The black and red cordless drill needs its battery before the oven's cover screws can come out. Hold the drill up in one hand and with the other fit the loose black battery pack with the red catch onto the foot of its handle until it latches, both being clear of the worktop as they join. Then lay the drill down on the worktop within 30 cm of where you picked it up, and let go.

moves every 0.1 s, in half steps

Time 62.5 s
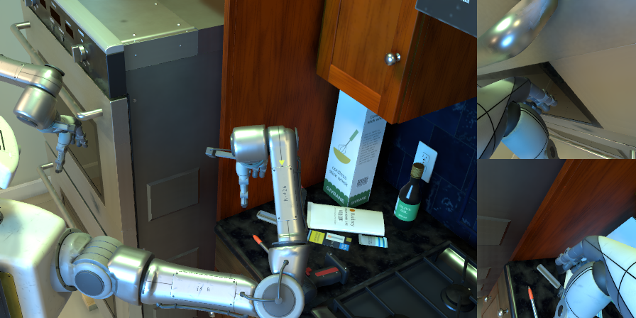C535 R514727540500600500521500598104t509490633i525612635m507613635r489613631e529729451 L399728566500600500478500402104t509510633i525388635m506387635r489387631e316671581

R496498498 L496498498
R502502505502502501500t501503501i500497501m500496500r500496500
R511508515503506503500t501507501i500493501m500493500r500493500
R522518529506510507500t502510500i500490500m500490500r500490500
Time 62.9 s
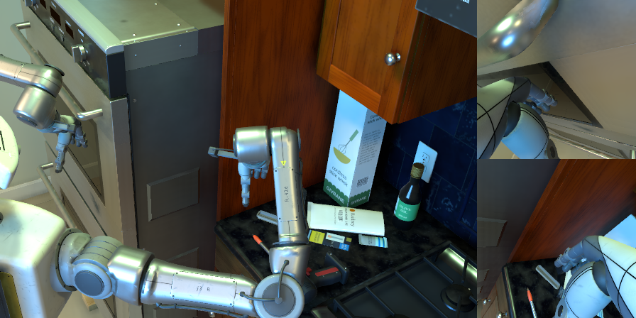C535 R515728541499600501523500597098t509494634i525608636m507609635r489609631e529730451 L398728566500600500479500402104t509510633i525388635m506387635r489387631e316671581

R535526541507514509500t502510500i500490499m500490500r500490500
R543534553510518513500t501509500i500492499m500490500r500490500
R549538562513520516500t501509500i500491500m500490500r500490500
R553542569513522516500t501504500i500494500m500495500r500495500
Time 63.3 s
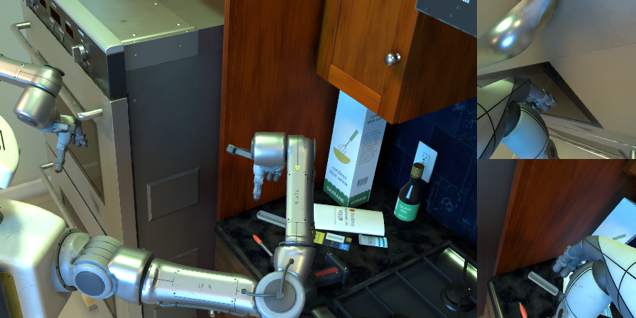C535 R525737555487599508537497593070t512508634i525594635m506594635r489594631e530731453 L399728566500600500479500402104t509510633i525388635m506387635r489387631e316671581

R553544569513524516500t501503500i500494500m500495500r500495500
R553544569515524515500t501503500i500497500
R553542569515524515500t500499500i500499500m500499500
R555542569513524516500t500506500i500496500m500498500
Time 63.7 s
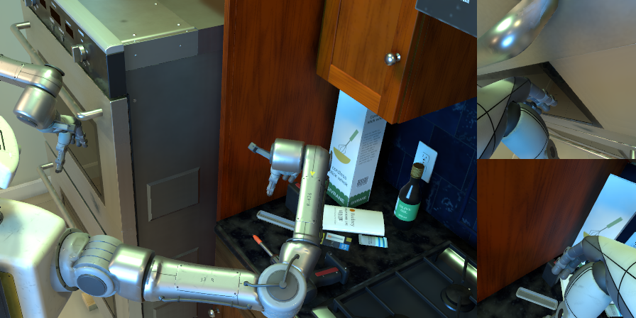C535 R537746571477596519553496585065t512509634i525590635m506591635r489590631e530733459 L399728566500600500479500402104t509510633i525388635m506387635r489387631e316671581

R553544569513524516500t500501500i500499500m500499500
R553544569515524515500t500503500i500498500m500498500e501550553
R553544569515524515500t500499500i500502500m500499500
R553544570513524514500m500501500
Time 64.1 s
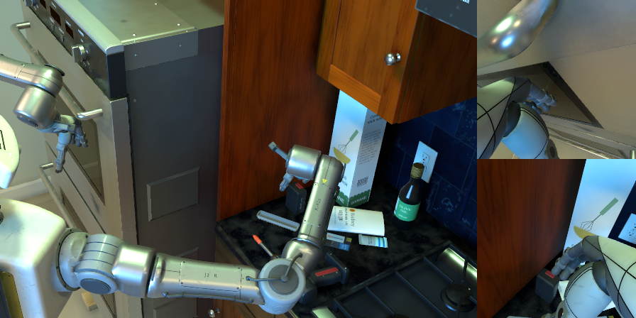C535 R547755585470591530565497576060t512512634i525588635m506589635r489590631e531741470 L399728566500600500479500402104t509510633i525388635m506387635r489387631e316671581

R551544570513524514500m500501500
R547540564513524514500
R540534554512520512500
R531526544509516508500
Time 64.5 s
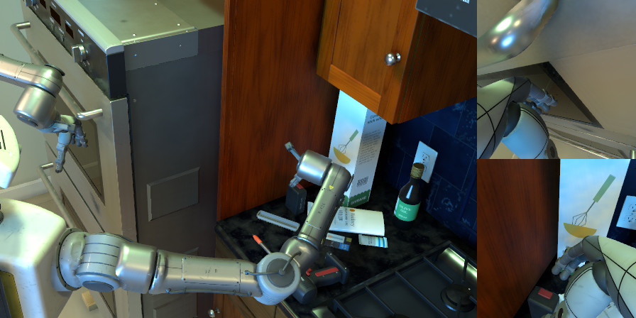C535 R558764600465584543577500563062t512512634i525590635m506590635r489590631e529748483 L399728566500600500479500402104t509510633i525388635m506387635r489387631e316671581

R520518530507512505500
R511508515504508502500
R502502505
hold
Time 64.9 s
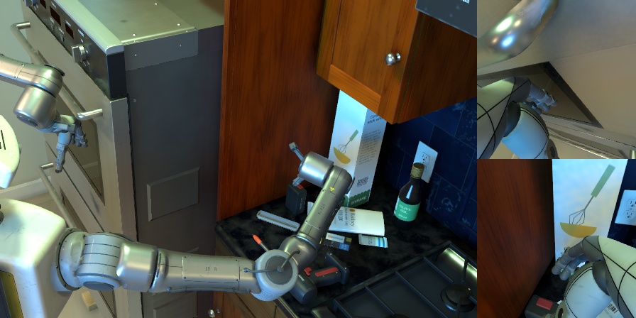C535 R561767604466582546580500560062t512512634i525590635m506590635r489590631e528750487 L398728566500600500479500402104t509510633i525388635m506387635r489387631e316671581

hold
hold
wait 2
R495494496
R495492496
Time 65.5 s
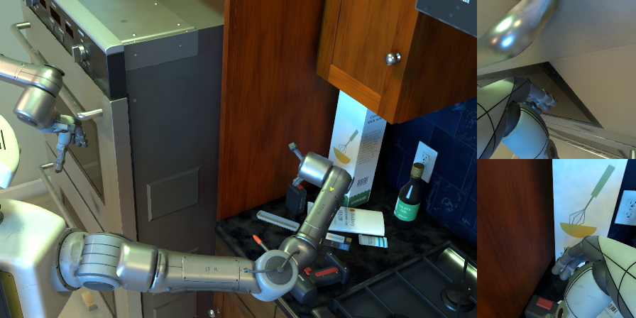C535 R561766604466582546580500560062t512512634i525590635m506590635r489590631e528750487 L399728566500600500479500402104t509510633i525388635m506387635r489387631e316671581

hold
hold
hold
R493510501500502500500
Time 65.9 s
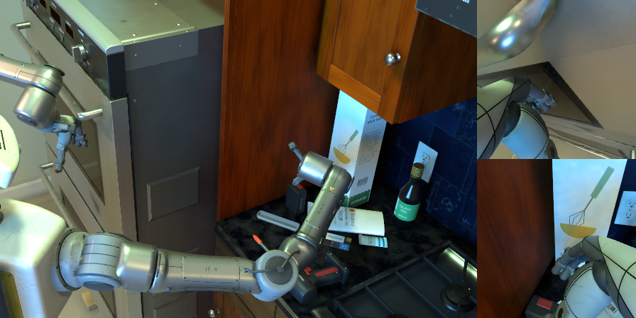C535 R561766604466582546580500560062t512512634i525590635m506590635r489590631e528750487 L399728566500600500479500402104t509510633i525388635m506387635r489387631e316671581

R489522504500504500500e495518507
R487532505500504500500e493526506
R484536506502506501500
R483538508500506500500
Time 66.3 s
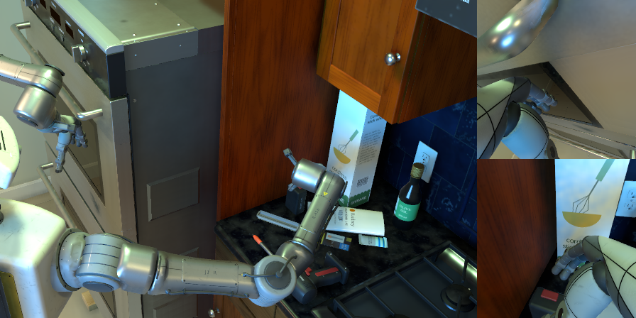C535 R558774606468582548582500557062t512512634i525590635m506590635r489590631e527754486 L399728566500600500479500402104t509510633i525388635m506387635r489387631e316671581

R483538508500506500500t500502500i500498500m500498500r500498500
R486530507t501505500i500495500m500495500r500495500
R488522503500504500500t501508500i500495500m500495500r500495500
R493510501t501504500i500495500m500495500r500495500
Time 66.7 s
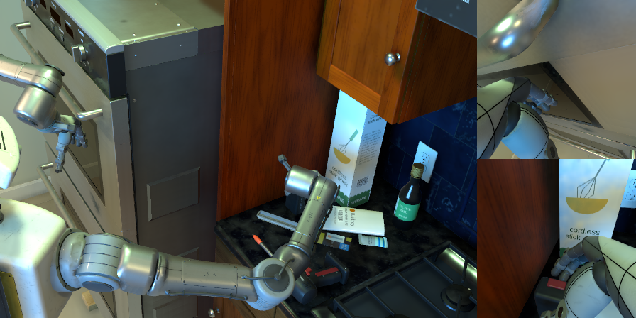C535 R556781607469582548584500554051t513518634i525585635m506585635r489585631e527757486 L399728566500600500479500402104t509510633i525388635m506387635r489387631e316671581

R496502498t501504500i500495500m500495500r500495500
Rt501503500i500496500m500495500r500495500
Rt501504500i500495500m500495500r500495500
Rt501504500i500495500m500495500r500495500
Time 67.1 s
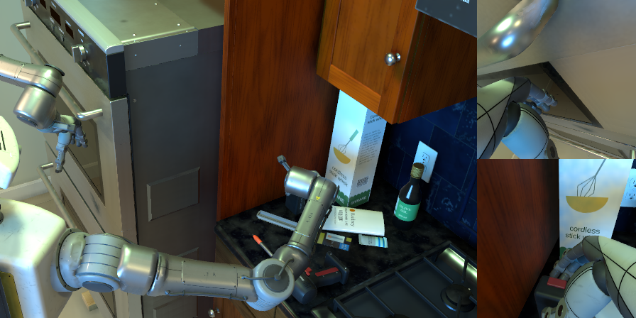C535 R556781607469582548584500554041t514522634i525579635m506579635r489579631e527758486 L399728566500600500479500402104t509510633i525388635m506387635r489387631e316671581

Rt501504500i500495500m500495500r500495500
Rt501504500i500495500m500495500r500495500
Rt501504500i500495500m500495500r500495500
Rt500499500i500498500m500500499r500499500
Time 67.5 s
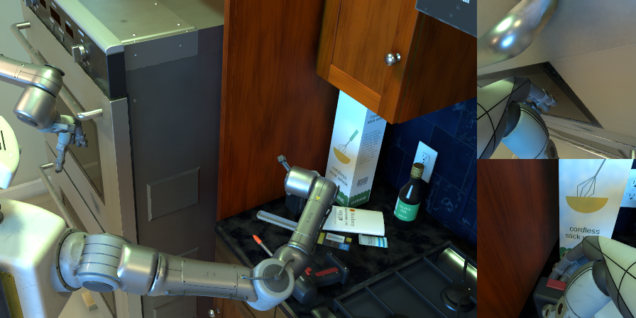C535 R556781607469582548584500554034t514524634i525574636m506574636r489574632e527758486 L399728566500600500479500402104t509510633i525388635m506387635r489387631e316671581

Rt501513497i499494498m500497498r500498499
Rt503528492i499487496m500493497r500496499
Rt504537487i498481494m500490497r500495499
Rt503535487m500490497
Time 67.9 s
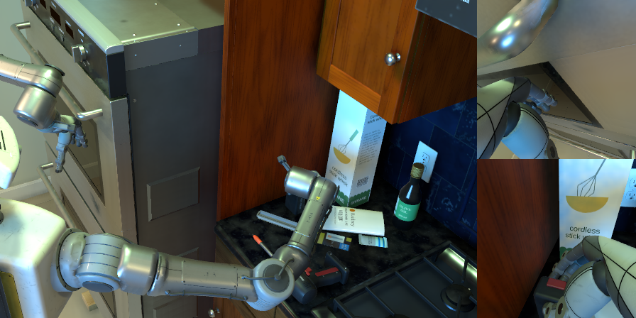C535 R556781607469582548584500554030t515527634i525573635m507574635r489574631e527758486 L399728566500600500479500402104t509510633i525388635m506387635r489387631e316671581

Rt503535487i498480494m500488497r500494498
Rt503534487
Rt503534487i498479493
R496494498t503535487i498480493 L497500497t500498501i500502501m500502500r500502500
R493480495t503535487 L493500486t501495501i500505501m500505500r500505500
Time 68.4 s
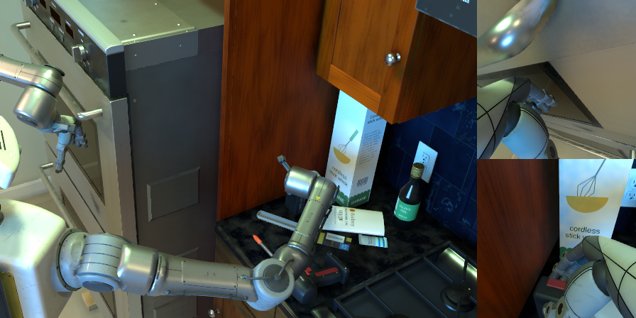C535 R556781607469582548584500554030t515527634i524573635m507573635r489574631e527758486 L399728566500600500479500402103t509508634i525390636m506389635r489388631e316671581

R491464492t503535487m499489496 L487498475t501494500i500508500m500508500r500508500
R486446487t503535487r500495499 L479496458t501495500i500508499m500505500r500505500
R480434485t503535487 L474494450499502502500t501496500m500505500r500505500
R474430480497496501500t503535487e506474496 L472488449492510508500t501496500i500500499m500505500r500504500
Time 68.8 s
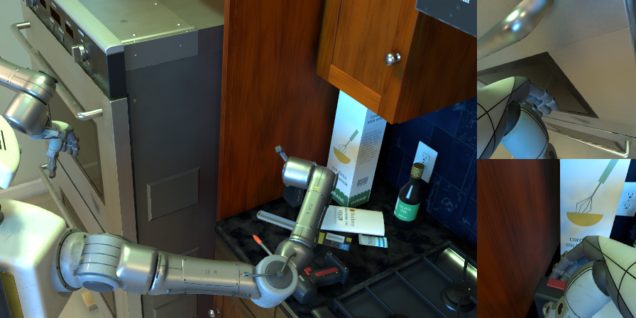C535 R553769605469582548584500554030t515527634i524573635m506573635r489574631e528752484 L394727557499600499477499403087t510502634i525400635m506397635r489396631e317669579

R464430472494494504500t503535487 L475482457488516512500t500498500i500501500m500501500
R450436464490490509500t503535487r500494498 L481478472485518515500t500491501i500505501m500502500r500502500
R437442454485486511500t503535487 L487476484484520517500t500499500i500501500m500501500
R430448446482482512500t503535487 L489474489484522517500i500498500
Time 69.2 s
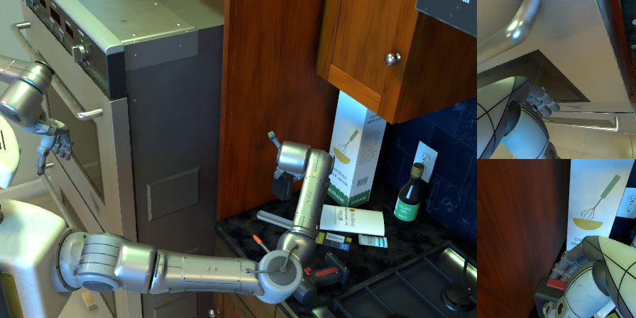C535 R542757596461584538580510560030t515527634i524573635m506573635r489573631e530745481 L391723551487599490464485408080t511497634i525402636m506399635r489399631e315669579

R425450442481480514500t503535487r500495499 L489474489484522517500e494496498
R424452439480480516500t503535487 L490476487484520517500e492484488
R424450439480480516500t503535487 L488476486485520515500e499492493
R425450442480482516500t503535487r500494498 L489476489485520515500e506502502
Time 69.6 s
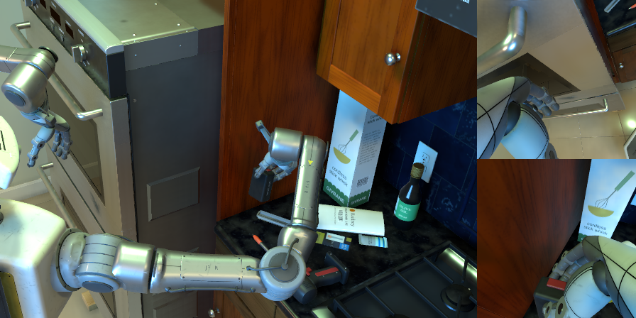C535 R526748583448583521569526567030t515527634i524573635m506573635r489573631e531737476 L389717549472594482453470417083t511499634i525399636m506399635r489399631e314667578

R424452444480482516500t503535487 L489476491487520516500e507496499
R424454444478480515500t503535487 L489476489486520518500e508488492
R423452441478480515500t502535487 L491476485485520515500e511492494
R423450441480480516500t502535487 L498474480486522513500e520496498
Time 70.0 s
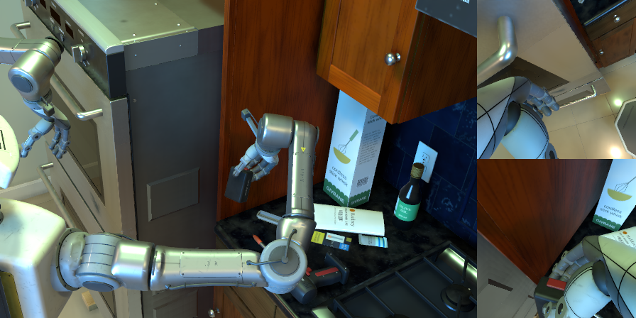C535 R509738570439579502557543570030t515527634i524573635m506573635r488573631e531731475 L387712546458588477446455429083t511499634i525399636m506399635r489399631e315665577

R422452443480480516500t502535487r500495499 L507474475487526510500e525488491
R422454443480480516500t502535487e499464502 L519470465491528505500e531476483
R423454441480480516500t502535487e498446490 L530468454494528499500e540476482
R424452439480480516500t502535487r500494498e496444489 L541468446496528494500e550484484
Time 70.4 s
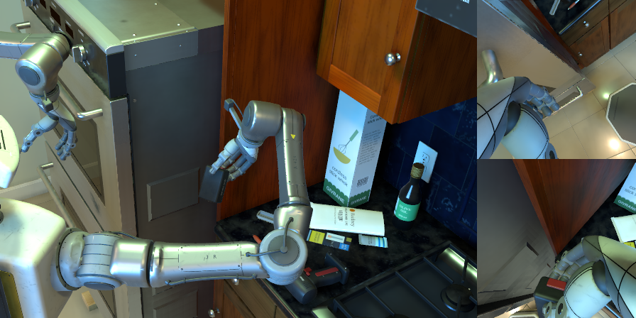C535 R493729557432571482542558570030t515527634i524573635m506573635r488573631e531722474 L392706538451585481434450445083t511499634i525399636m506399635r489399631e322661573

R423452441480480516500t502535487e494446493 L550470443497526488500e554488486
R422454443480482516500t502535487e496464505 L555470443497526486500e555488484
R421454445480482516500t502535487e498482514 L555472443500524485500e554488482
R422456443480482516500t502535487e496480514 L557472442501524483500e552488481
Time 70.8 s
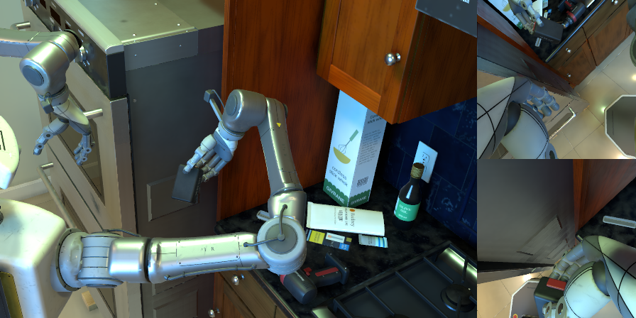C535 R476719544429560463526571566030t515527634i524573635m506573635r488573631e530714474 L405700527457590490420457459083t511499634i525399636m506399635r489399631e333657569

R420454442480482516500t502535487e498484519 L557472442499524482500e550490480
R420454442480480516500t502535487e500498530 L556472439500524480500e548490479
R420456442480480516500t501535487 L556474441500526480500e549492477
R420456444480482516500t501535487 L556472441499526482500e555502482
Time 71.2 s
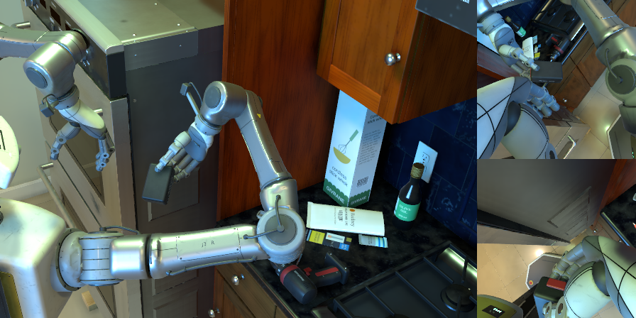C535 R460710531430547446511581557030t515527634i524573635m506573635r488573631e530711479 L419694515467594497408468476083t511499634i525399636m506399635r489399631e344654564

R420456444480482516500t501535487 L556472441499524482500e558506481
R420456442480482517500t501535487 L555474443499524482500
R422456443480482517500t501535487 L551476446501524483500
R426460449481482514500t501535487 L545478452500520485500
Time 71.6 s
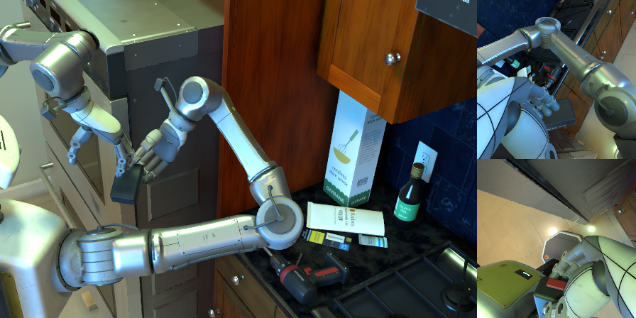C535 R444701518434531432495589546030t515527634i524573635m506573635r488573631e529712489 L432688503478598503403478493083t511499634i525399636m506399635r489399631e355654559

R436464455484486513500t501535487 L536480461499516487500
R451472468487490510500t501535487e496500531 L525486472500512489500
R467482480492494508500t501535487r501495499e497500516 L515490480499508493500
R481488488496496505500t501535487e499500508 L507494490500504496500
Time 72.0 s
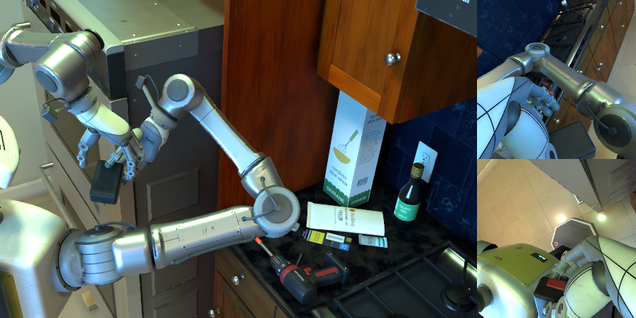C535 R436696511438523425487591538030t515527634i524573635m506573635r489573631e527711497 L437686498484599504401484501083t511499634i525399636m506399635r489399631e360654555

Rt501535487
Rt501535487
Rt501535487r500494498
R496498498t500535487
Rt500535487
R496500498t500535487r500495499 L495498496
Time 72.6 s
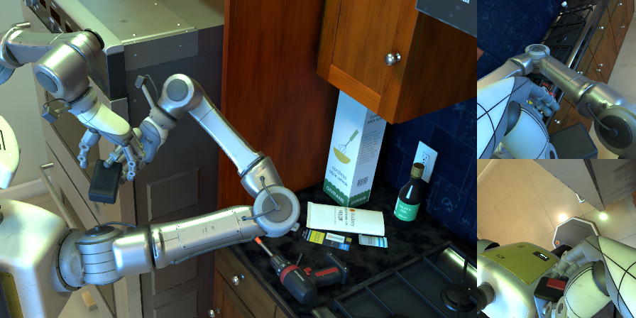C535 R435695511438522425487592538030t515527634i524573635m506573635r489573631e527711497 L438686498485599504401485501083t511499634i525399636m506399635r489399631e360654555

Rt500535487 L493498495
Rt500535487
Rt500535487
Rt500535487r500494498
